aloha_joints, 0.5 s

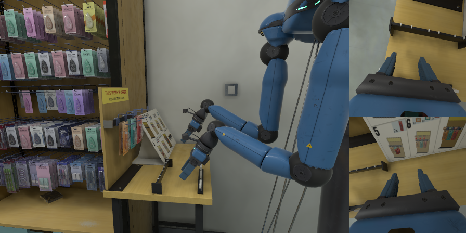R joints 22 -4 122 12 -85 161, 495 -332 128, 57 -1 -82, 0 -100 1, 52. L joints -44 0 106 -24 -80 -137, 464 -29 64, 58 1 -82, 0 -100 -1, 59. Torso joints 693. Base. Camera 384 719 410, 15 -98 -14, -99 -15 -2
[-0.768, 0.007, 1.845, -0.423, -1.404, -2.398, 0.63, 0.381, -0.069, 2.136, 0.210, -1.491, 2.808, 0.55, 0.693, 0.000, 0.000, 0.000]

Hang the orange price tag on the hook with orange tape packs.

[-0.768, 0.008, 1.844, -0.424, -1.405, -2.397, 0.63, 0.382, -0.069, 2.135, 0.210, -1.491, 2.807, 0.55, 0.693, -0.039, -0.038, 0.003]
